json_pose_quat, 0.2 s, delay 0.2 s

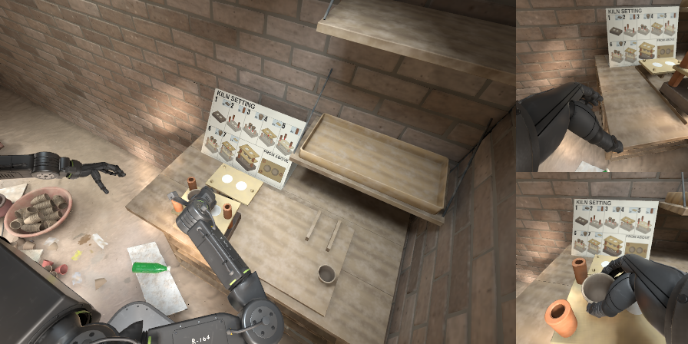R 514 -63 163, 10 62 -78, 99 -16 0, 47, tips 12 10 104, 17 71 106, 3 69 105, -11 64 102, -23 66 92. L 435 250 121, 6 -60 -79, -98 -19 7, 75, tips 13 5 105, 18 -83 105, 3 -83 105, -11 -84 103, -23 -81 90. Base. Camera 171 -450 897, 58 28 -77, 49 -87 5
{"right": {"position": [0.514, -0.063, 0.163], "rotation": [0.217, -0.719, -0.610, -0.253], "gripper": 0.047, "thumb": [0.012, 0.010, 0.104], "index": [0.017, 0.071, 0.106], "middle": [0.003, 0.069, 0.105], "ring": [-0.011, 0.064, 0.102], "little": [-0.023, 0.066, 0.092]}, "left": {"position": [0.435, 0.250, 0.121], "rotation": [0.228, 0.736, -0.596, 0.226], "gripper": 0.075, "thumb": [0.013, 0.005, 0.105], "index": [0.018, -0.083, 0.105], "middle": [0.003, -0.083, 0.105], "ring": [-0.011, -0.084, 0.103], "little": [-0.023, -0.081, 0.090]}, "base": [0.000, 0.000, 0.000]}

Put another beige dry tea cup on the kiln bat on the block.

{"right": {"position": [0.514, -0.063, 0.164], "gripper": 0.050, "thumb": [0.012, 0.008, 0.105], "index": [0.017, 0.073, 0.106], "middle": [0.003, 0.070, 0.105], "ring": [-0.010, 0.066, 0.102], "little": [-0.023, 0.068, 0.092]}, "left": {"thumb": [0.012, 0.004, 0.105], "middle": [0.004, -0.083, 0.105], "ring": [-0.011, -0.084, 0.102], "little": [-0.024, -0.083, 0.088]}}
